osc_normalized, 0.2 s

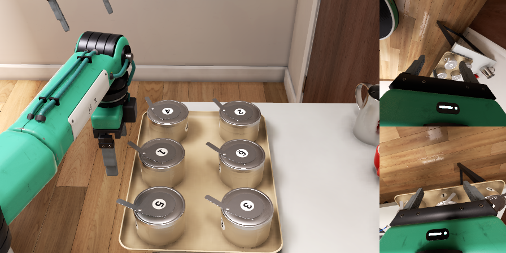R 435 -470 69, 0 0 -100, 72 70 0, 104. L 559 -225 221, 14 -30 -94, 86 -44 27, 90. Camera 74 -1050 663, 54 56 -63, 72 -69 0

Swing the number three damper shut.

[0.013, -0.003, -0.182, 0.000, 0.000, 0.000, -0.88, 0.000, 0.000, 0.000, 0.000, 0.000, 0.000, -0.63]
